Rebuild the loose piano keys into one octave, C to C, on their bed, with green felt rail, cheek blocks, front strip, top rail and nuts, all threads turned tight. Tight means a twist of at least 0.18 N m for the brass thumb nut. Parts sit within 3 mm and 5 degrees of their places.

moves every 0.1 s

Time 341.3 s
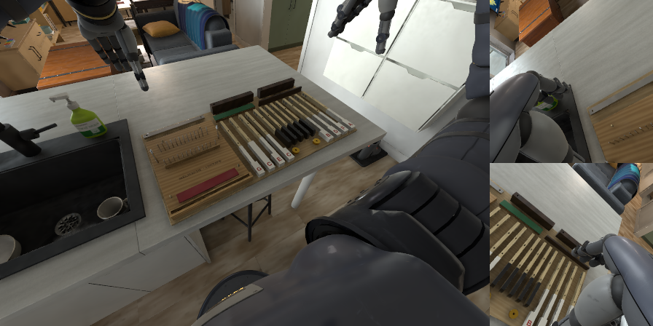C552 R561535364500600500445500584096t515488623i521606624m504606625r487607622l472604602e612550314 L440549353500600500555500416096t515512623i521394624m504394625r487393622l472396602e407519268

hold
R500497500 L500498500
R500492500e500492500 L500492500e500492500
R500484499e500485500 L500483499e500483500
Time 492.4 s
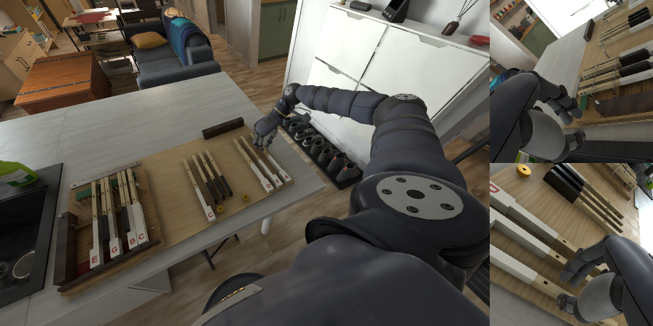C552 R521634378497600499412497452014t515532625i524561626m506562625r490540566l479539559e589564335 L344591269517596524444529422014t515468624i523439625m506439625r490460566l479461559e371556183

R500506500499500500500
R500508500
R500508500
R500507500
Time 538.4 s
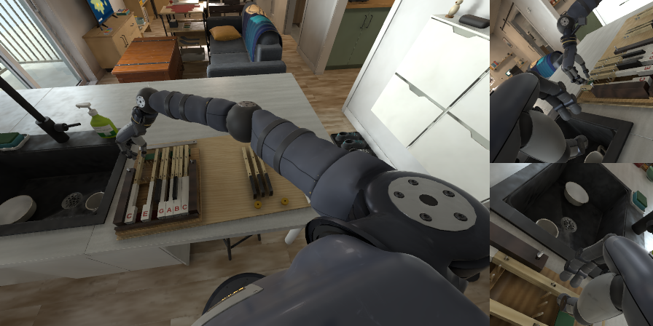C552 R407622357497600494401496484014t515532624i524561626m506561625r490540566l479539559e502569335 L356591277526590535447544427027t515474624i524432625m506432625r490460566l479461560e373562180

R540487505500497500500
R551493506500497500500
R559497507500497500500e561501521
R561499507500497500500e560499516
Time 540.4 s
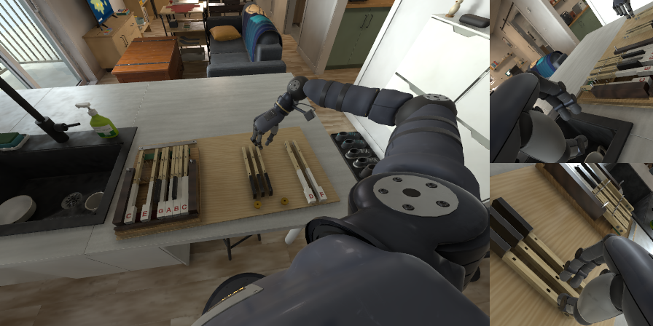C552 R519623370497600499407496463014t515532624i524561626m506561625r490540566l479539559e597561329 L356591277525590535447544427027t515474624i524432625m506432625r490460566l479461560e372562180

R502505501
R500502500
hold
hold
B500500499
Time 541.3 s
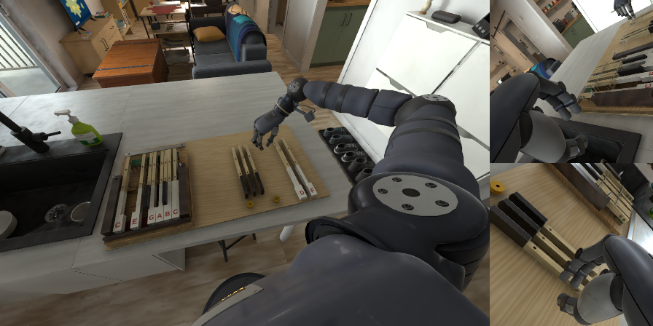C552 R520624370497600499407497462014t515532624i524561626m506561625r490540566l479539559e595561331 L356591278526590536447544427027t515474624i524432625m506432625r490460566l479461560e374562178

R503500501 B500500444
B500500453
B500500469
hold
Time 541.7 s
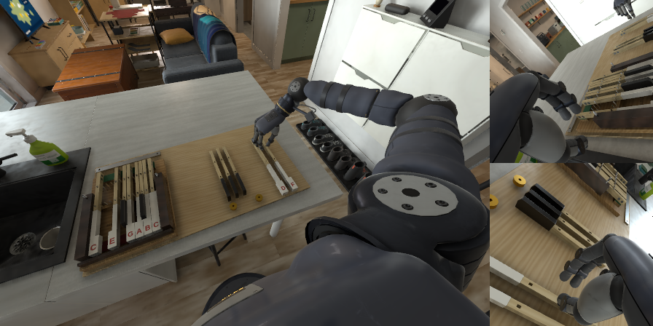C552 R520624370497600499407496463014t515532624i524561626m506561625r490540566l479539559e596561329 L356591278525590535447543427027t515474624i524432625m506432625r490460566l479461560e372562180

R497500499 L498500497
hold
hold
hold
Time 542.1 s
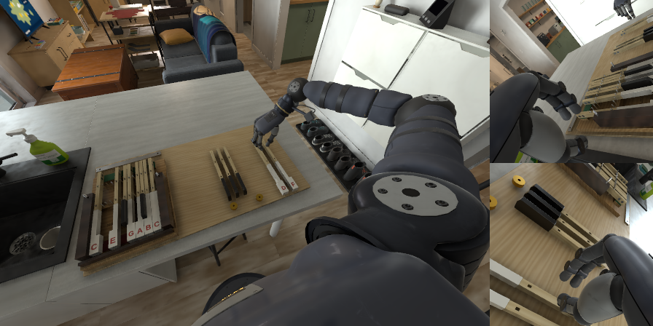C552 R520624370497600499407497462014t515532624i524561626m506561625r490540566l479539559e597561329 L356591277525590535447544427027t515474624i524432625m506432625r490460566l479461560e372562180

R501505500
R500511500
R499516499
R500517500
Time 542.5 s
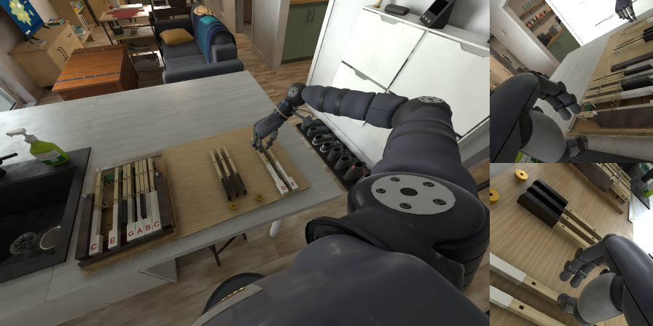C552 R520629370497600499407497462014t515532624i524561626m506561625r490540566l479539559e597563329 L356591277525590535447544427027t515474624i524432625m506432625r490460566l479461560e372562180

R500516500
R500513500
R500507499
R501502500
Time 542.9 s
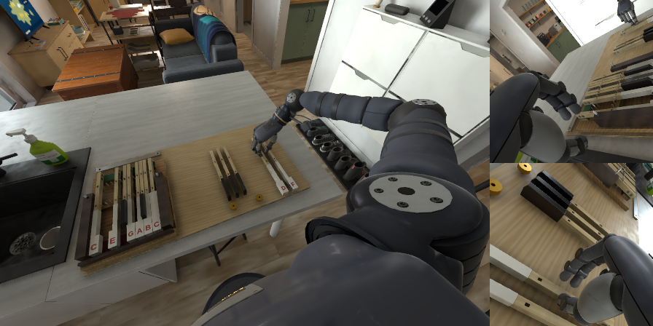C552 R519634370497600499407497462014t515532624i524561626m506561625r490540566l479539559e595565330 L356591277525590535447544427027t515474624i524432625m506432625r490460566l479461560e372562180

hold
R500500500
hold
R501503500
R501506500
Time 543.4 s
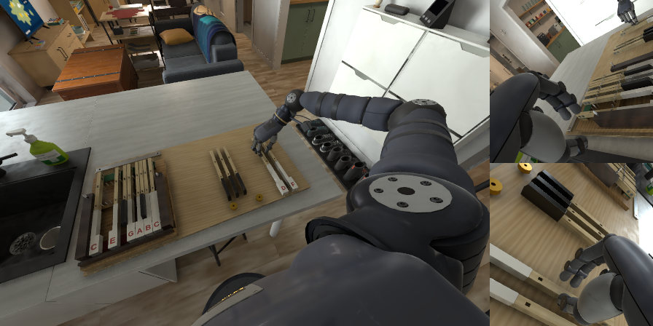C552 R520634370497600499407497462014t515532624i524561626m506561625r490540566l479539559e596565330 L356591277525590535447544427027t515474624i524432625m506432625r490460566l479461560e372562180

R501508500
R500508500
R500507500
R500505500
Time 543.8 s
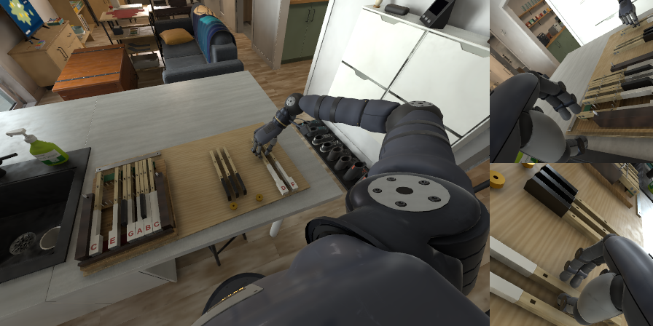C552 R520638370497600499407497463014t515532624i524561626m506561625r490540566l479539559e595566330 L356591277525590535447544427027t515474624i524432625m506432625r490460566l479461560e372562180

hold
hold
Rt500503500i500495499m500497500
Rt500504500i500494499m500496500
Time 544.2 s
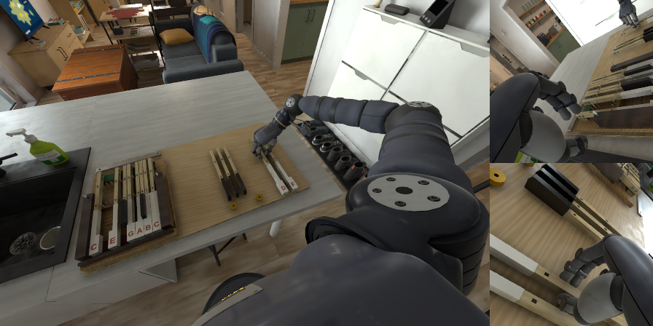C552 R520638370497600499407497463012t515533624i524560626m506561625r490540566l479539559e595566330 L356591277525590535447544427027t515474624i524432625m506432625r490460566l479461560e372562180

R500500500t500504500i500494500m500496500
Rt500499500i499501500m500495500
Rt501503499i499499499m500499499
Rt501509497i499496498m500497498r500500498l500500499
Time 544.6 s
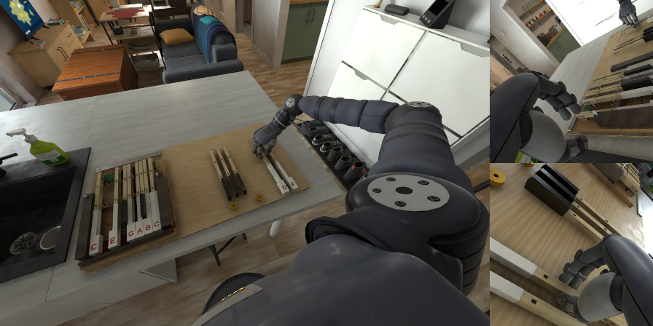C552 R520638370497600499407497463009t515533624i524558625m506557626r490540566l479539559e595566330 L356591277525590535447544427027t515474624i524432625m506432625r490460566l479461560e372562180

Rt502515495i499493498m500496497r500500497l500500497
Rm500494497r500500497
Rr500500497l501500497
Rt501513496r500500497
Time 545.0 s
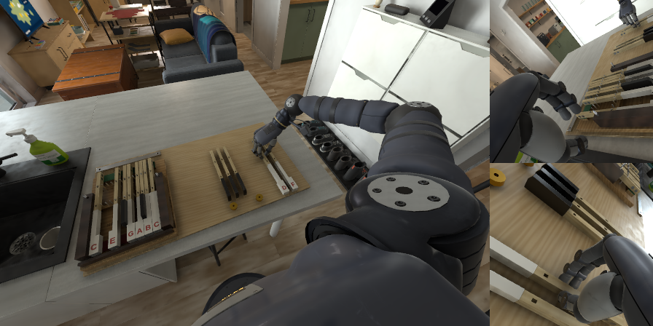C552 R520638370497600499407497463007t515536624i524557625m507558625r490540562l479539556e595566330 L356591277525590535447544427027t515474624i524432625m506432625r490460566l479461560e372562180

Rr500500497l501501498
Rr500500497l500500498
hold
R500499500r500501497l500500498
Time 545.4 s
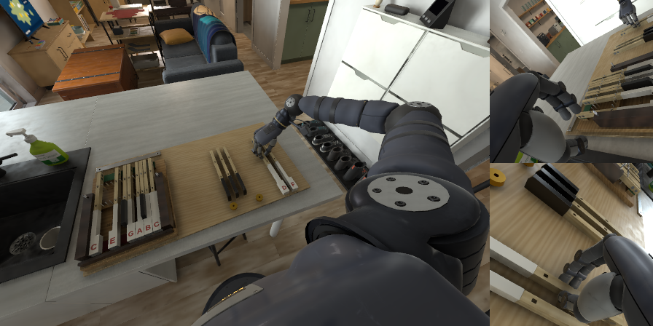C552 R520638370497600499407497463007t515536624i524557625m507558625r490540559l479540553e595566330 L356591277525590535447544427027t515474624i524432625m506432625r490460566l479461560e372562180

R499496500
R498491499
R491485496r500501499l500501499
R481481492
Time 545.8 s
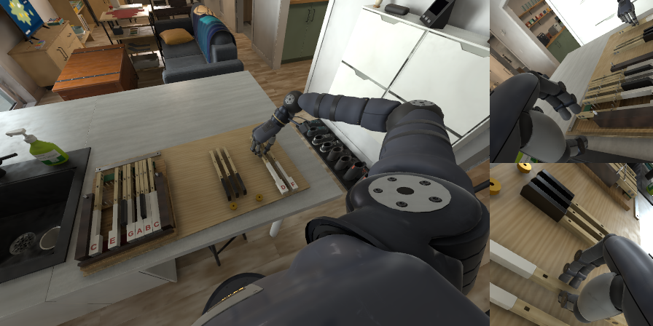C552 R517634369497600499407497463007t515536624i524557625m507558625r490541557l479541552e595565330 L356591277525590535447544427027t515474624i524432625m506432625r490460566l479461560e372562180

R466481488
R453483483i498493497r499501499l500501499e483501512
R444485480e475503516
R441487478e470506517
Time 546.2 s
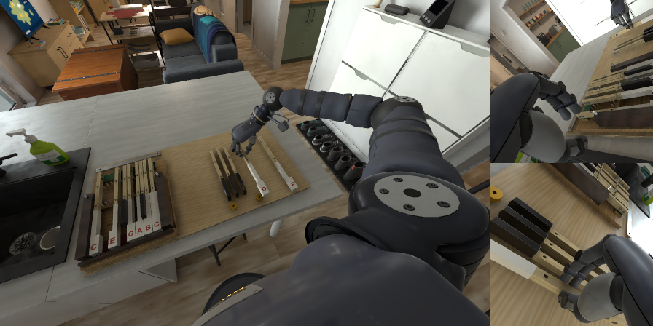C552 R497627362497600499407497462007t515536624i523557625m507558625r490542556l478542551e588566335 L356591277525590535447544427027t515474624i524432625m506432625r490460566l479461560e372562180

R439488477e465506518
R439488476e460505518
R439488477e456503517
R439488477
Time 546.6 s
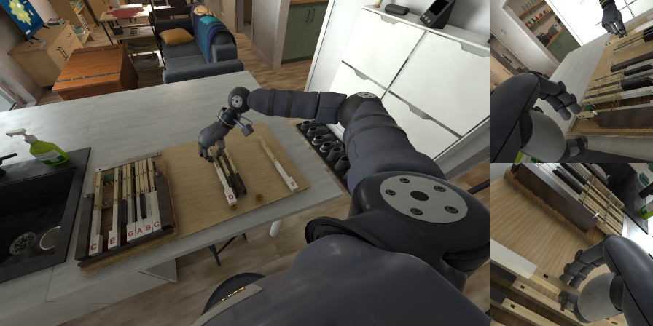C552 R471622352497600498407497462007t515536624i523557625m507558625r490542556l478542551e571568342 L356591277525590535447543427027t515474624i524432625m506432625r490460566l479461560e372562180

R439488477
R439488477
R439488477e445499506
R440488477500501501500e444495503
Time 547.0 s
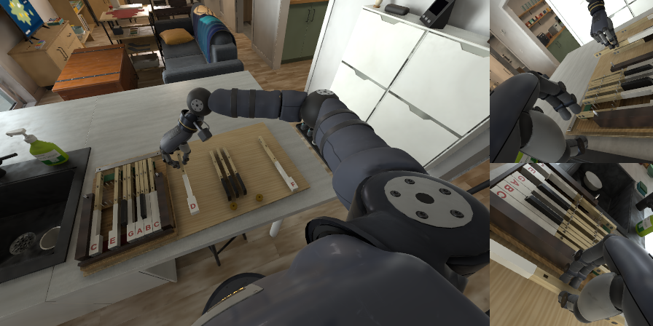C552 R444617342497600498407497463007t515536624i523557625m507558625r490542556l478542551e548569347 L356591277525590535447543427027t515474624i524432625m506432625r490460566l479461560e372562180

R440488477e443494499
R439488477500500500500e441493494
R439488477
R439488477
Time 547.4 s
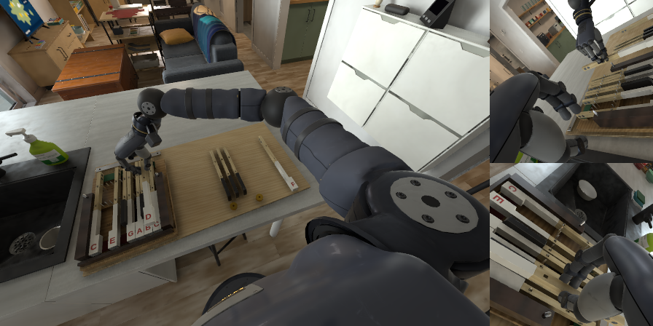C552 R418612332498600498407497463007t515536624i523557625m507558625r490542556l478542551e523566344 L356590277525590535447543427027t515474624i524432625m506432625r490460566l479461560e372562180

R440488477
R441489478500501501500
R448495481e449491471
R458502485
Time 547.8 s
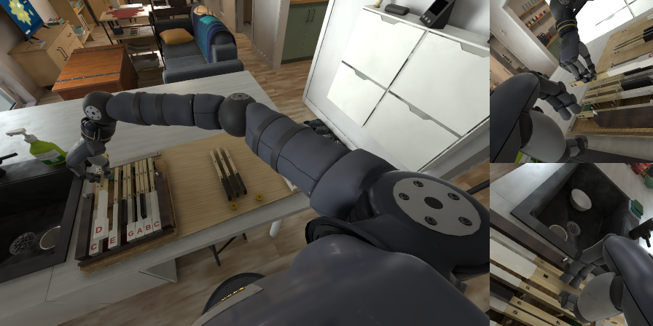C552 R394609324498600497407497464007t515536624i523557625m507558625r490542556l478542551e498563333 L356591277525590535447544427027t515474624i524432625m506432625r490460566l479461560e373562180

R472512491
R485521495e483505485
R494525499e493506492
R499524501
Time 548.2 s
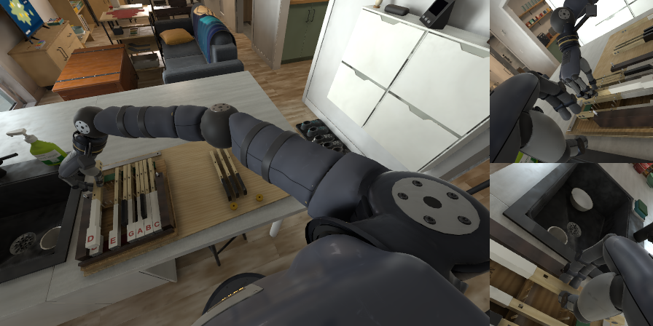C552 R388618321498600498407497464007t515536624i523557625m507558625r490542556l478542551e489564326 L356591277525590535447544427027t515474624i524432625m506432625r490460566l479461560e372562180

R501519501
R501511501
R500505500
hold
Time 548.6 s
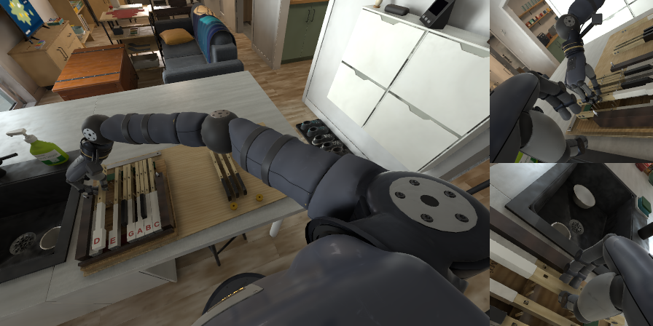C552 R388623322497600498407497464007t515536624i523557625m507558625r490542556l478542551e489568325 L356591277525590535447544427027t515474624i524432625m506432625r490460566l479461560e372562180

hold
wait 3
R501501501499501499500
R501503501
R500505500
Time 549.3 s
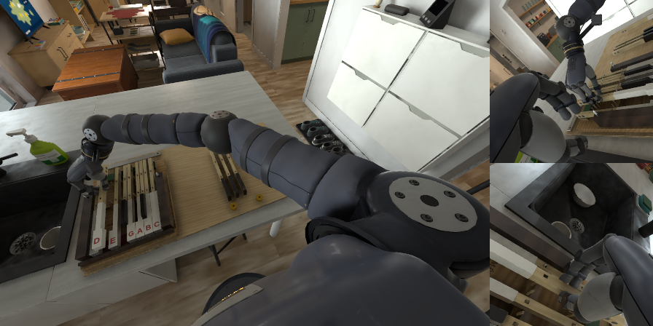C552 R388623322498600497407497465007t515536624i523557625m507558625r490542556l478542551e489568325 L356591277525590535447544427027t515474624i524432625m506432625r490460566l479461560e372562180

R500505499
R500505499
R500504500
R500503500
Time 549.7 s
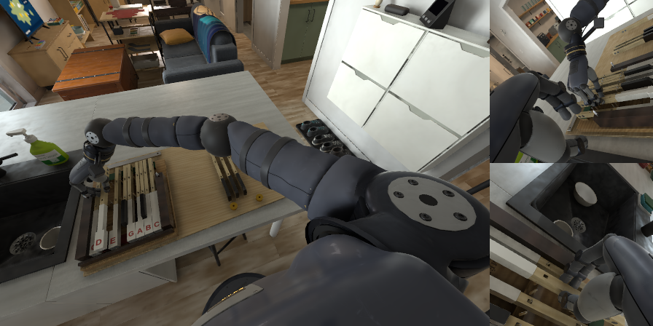C552 R388626322498600497407497464007t515536624i523557625m507558625r490542556l478542551e488569324 L356591277525590535447544427027t515474624i524432625m506432625r490460566l479461560e372562180

R501502500
hold
hold
hold
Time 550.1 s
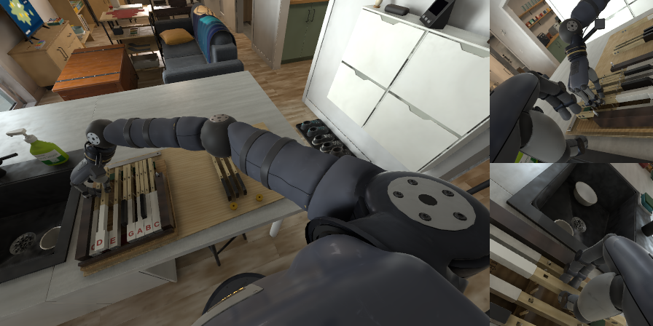C552 R388626322498600497407497464007t515536624i523557625m507558625r490542556l478542551e488570324 L356591277525590535447544427027t515474624i524432625m506432625r490460566l479461560e372562180

R500502500
R500504500500500499500
R500506500
R500505500i500494498r500501500
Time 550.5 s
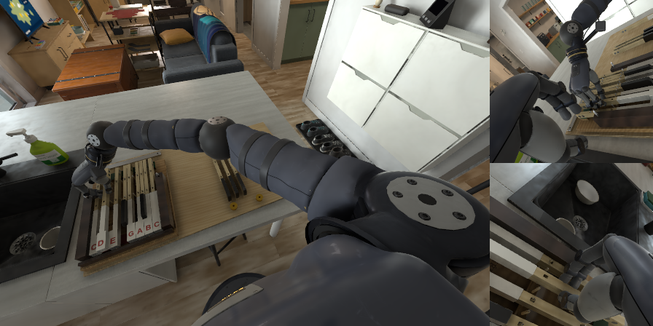C552 R388628322499600497407498465007t515536624i523557625m507558625r490542556l478542551e488570323 L356591277525590535447544427027t515474624i524432625m506432625r490460566l479461560e372562180

R501504500
R501502500t501509497i499496498m499495498
Rt500503499i499499499m500498499
Rt500499500i499501500m500501500r500499500
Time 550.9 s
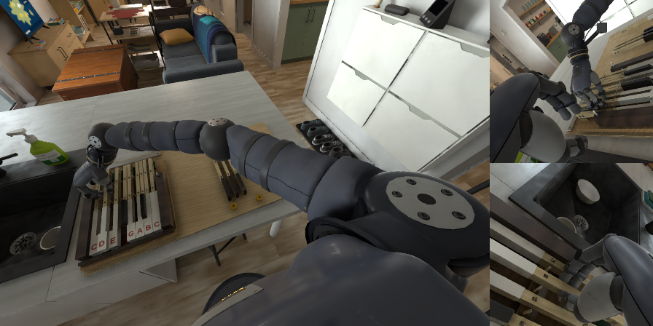C552 R388629322499600497407498464008t515535624i524558625m507558625r490543556l478542551e488571323 L356591277525590535447544427027t515474624i524432625m506432625r490460566l479461560e372562180

Rt500498500i500502500m500502500
hold
hold
Ri500501500m500501500r500500501l500499501
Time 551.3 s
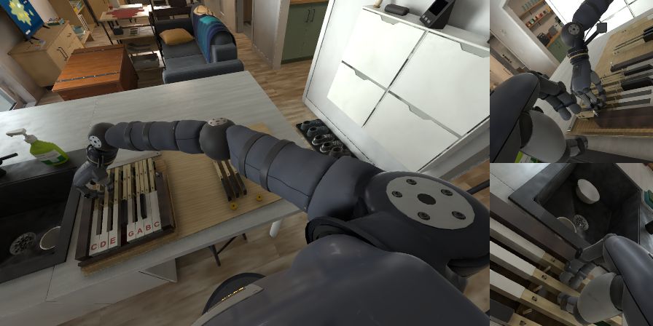C552 R388629322499600497407498464011t515533624i524560625m506560625r490542556l478542551e488571323 L356591277525590535447544427027t515474624i524432625m506432625r490460566l479461560e372562180

R500500500t500499500r500499502l500499503
Rm500501500r500499506l501497504
R500499500i500501500r500499504l501499505
R500496500
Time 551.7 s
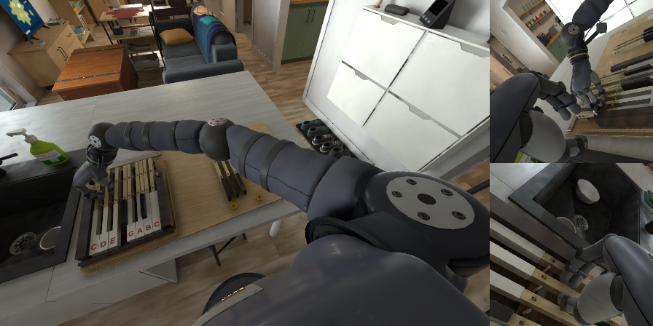C552 R388629322499600497407498464013t514533624i524561625m506561625r490541561l479539556e488571322 L356591277525590535447544427027t515474624i524432625m506432625r490460566l479461560e372562180

R500491500r500500502l500500502
R501483500l500500502
R501476500r500500502
R503471501r500500502l500500502e506482510
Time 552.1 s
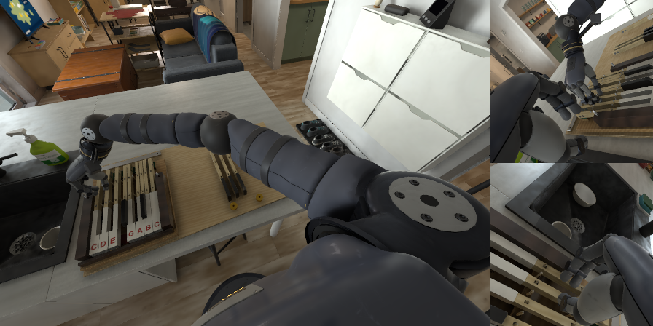C552 R388621322499600497407498464013t515533624i524561625m506561625r490541563l478540558e488568324 L356591277525590535447544427027t515474624i524432625m506432625r490460566l479461560e372562180

R507469502r500500502
R517476506r500500502l501500501
R528484510r500500502
R542495516
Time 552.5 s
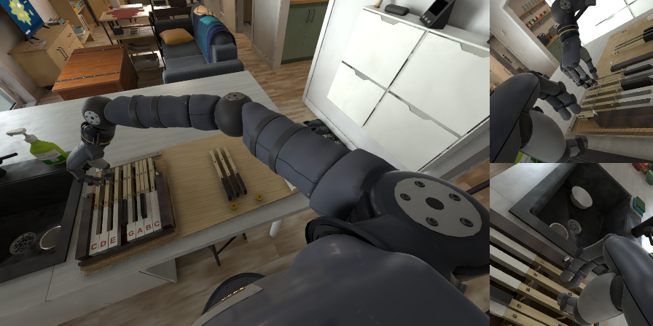C552 R397612325499600497407498465013t515533624i524561625m506561625r490541566l479539559e496562332 L356591277526590535447544427027t515474624i524432625m506432625r490460566l479461560e373562181

R552502519500500501500e552501532
R557508520e556504528
R559509520e557504523
R559510521e557506517
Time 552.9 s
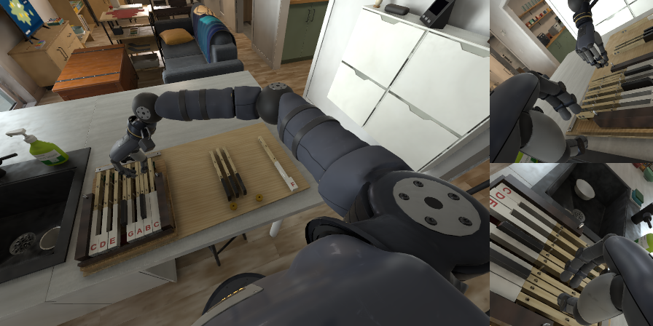C552 R421614333497600498406497465013t515533624i524561625m506561625r490541566l479539559e520563344 L356590277526590535447544427027t515474624i524432625m506432625r490460566l479461560e372561180

R559511521500499499500e557506512
R559510521e556506507
R559511521e557505503
R559510521e555501500
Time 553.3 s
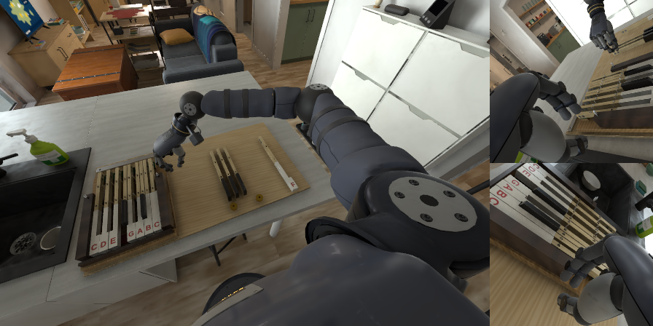C552 R446619342498600498407497464013t515533624i524561625m506561625r490541566l479539559e544566347 L356591277526590535447544427027t515474624i524432625m506432625r490460566l479461560e372562180

R559510521500499500500
R558509521
R558509521
R558510521
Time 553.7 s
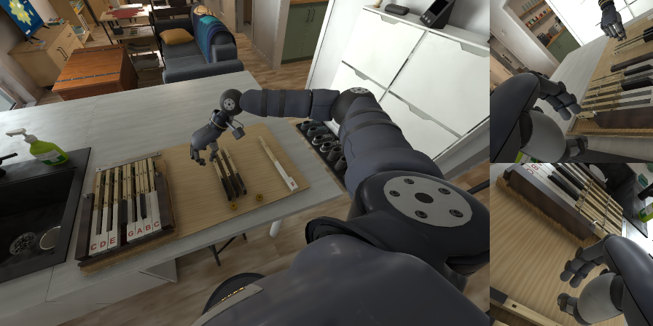C552 R471623351497600498407497463013t515533624i524561625m506561625r490541566l479539559e567566344 L356591277526590535447544427027t515474624i524432625m506432625r490460566l479461560e372562180

R558510520e544496485
R558510520500499500500e540494484
R558509521e538494482
R558510521e535494481
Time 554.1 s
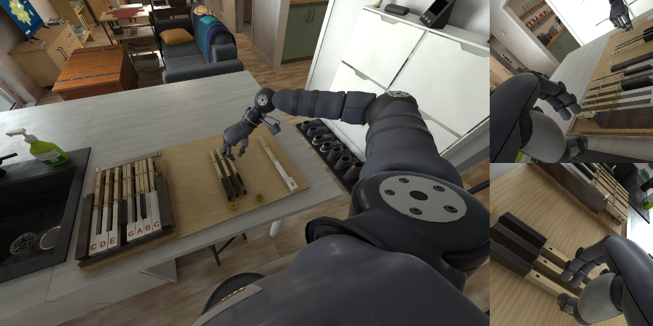C552 R496627360497600499407496463013t515533624i524561625m506561625r490541566l479539559e585564337 L356591277526590535447544427027t515474624i524432625m506432625r490460566l479461560e372562180

R558510521e530494482
R557510521500500500500e526493483
R555510519
R546510516
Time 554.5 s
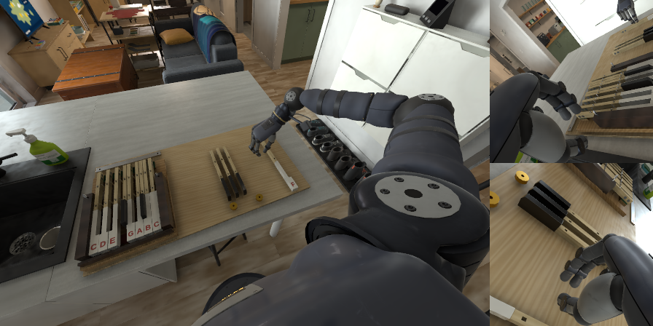C552 R520631368496600499407496463013t515533624i524561625m506561625r490541566l479539559e596561330 L356591277525590535447544427027t515474624i524432625m506432625r490460566l479461560e372562180

R535509513
R522507508
R511505505
R504503501
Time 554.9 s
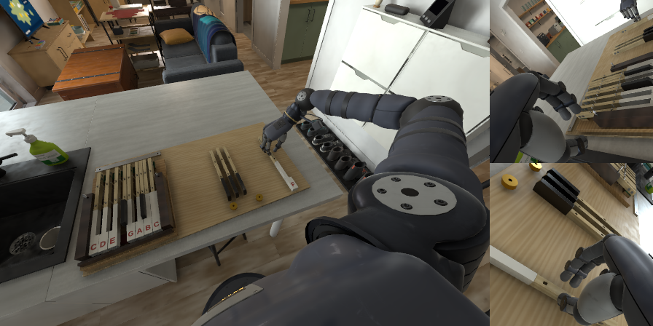C552 R528634371496600499407496463013t515533624i524561625m506561625r490541566l479539559e599561327 L356591277525590535447544427027t515474624i524432625m506432625r490460566l479461560e372562180

R501501500
hold
hold
R500503500
R500506500
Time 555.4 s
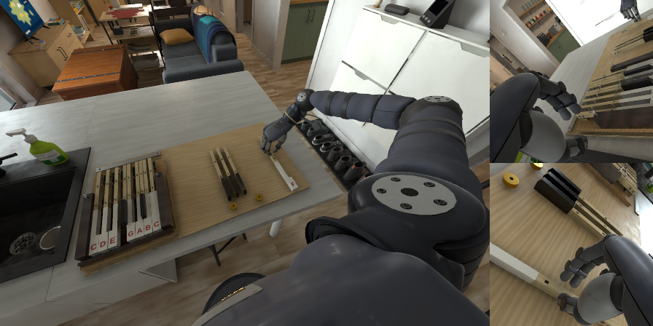C552 R529635371497600499407496463013t515533624i524561625m506561625r490541566l479539559e599561328 L356591277525590535447544427027t515474624i524432625m506432625r490460566l479461560e372562180

R500508499
R500508500
R500507500
R500505500
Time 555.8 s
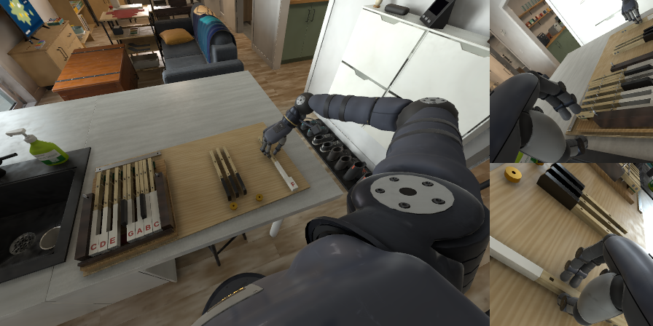C552 R529638371497600498407496463013t515533624i524561625m506561625r490541566l479539559e598562328 L356591277525590535447544427027t515474624i524432625m506432625r490460566l479461560e372562180

hold
hold
Rt500503500i500498500m500496500
Ri500497500
Rt500503500m500496500
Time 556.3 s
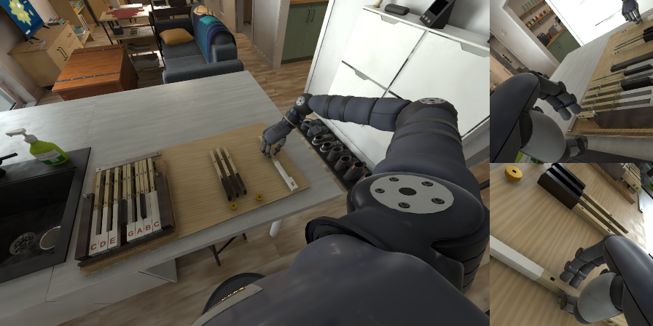C552 R529638371497600499407496463010t515534624i524559625m506559625r490541566l479539559e598563328 L356591277525590535447544427027t515474624i524432625m506432625r490460566l479461560e372562180

R500500500t500499500i500497500m500501500
Ri500496500
Rt501503499i499500500m500497499
Rt501509498i499498499m500494498r500500498l500500499
Rt502514496i499496498m499492497r500500497l500500497
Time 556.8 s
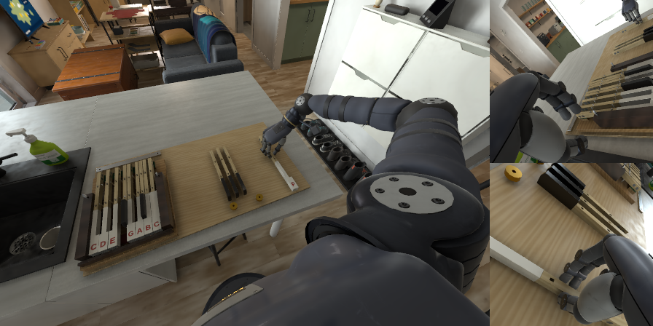C552 R529638371497600499407496463008t515535624i523558625m507558625r490541566l479539559e598563328 L356591277525590535447544427027t515474624i524432625m506432625r490460566l479461560e372562180

Rt501514496i499495498
Ri499495498r500500497l501500497
Rr500500497
Rl501501498
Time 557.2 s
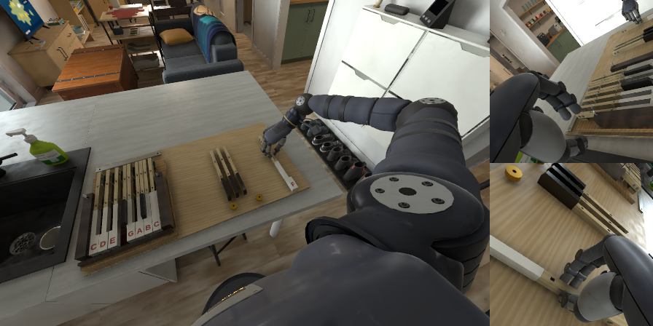C552 R529638371497600499407496463007t515536624i523558625m506557625r490540561l479540555e598563328 L356591277525590535447544427027t515474624i524432625m506432625r490460566l479461560e372562180

Rm500493497r500500497l500500498
hold
R499496500r500501497l500500498
R498491499
R491486496
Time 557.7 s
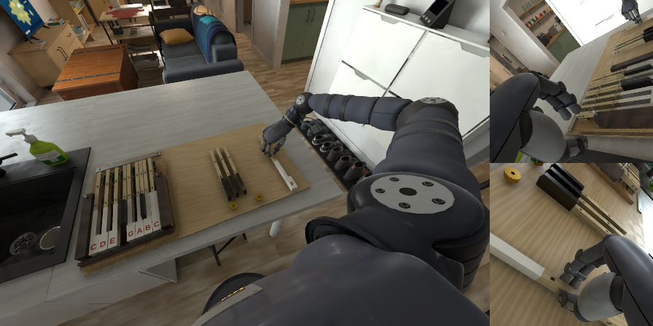C552 R528637371497600499407496463007t515536624i523558625m506557625r490541558l479540552e599562328 L356591277525590535447544427027t515474624i524432625m506432625r490460566l479461560e372562180

R482483492r499501498l500501499
R468481488
R456482484
R447486481e480502515
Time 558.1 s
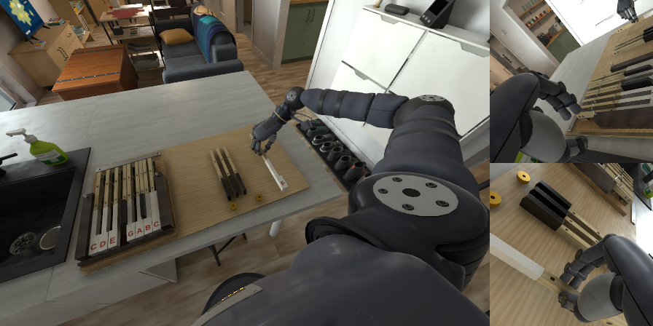C552 R515629366497600499407497463007t515536624i523558625m506557625r490542556l478541551e596562330 L356590277525590535447544427027t515474624i524432625m506432625r490460566l479461560e372562180

R442488479e476502517
R440489477
R440489477
R440489477
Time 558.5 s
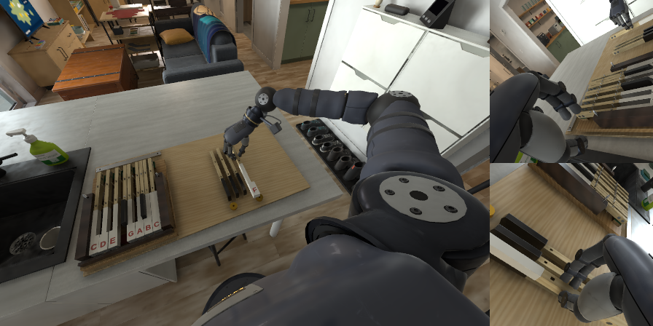C552 R490625357497600498407497463007t515536624i523558625m506557625r490542556l478541551e584564338 L356591277525590535447543427027t515474624i524432625m506432625r490460566l479461560e372562180

R440489477e459503518
R440489477e455500517
R440488478e451500515
R441489477e449500512
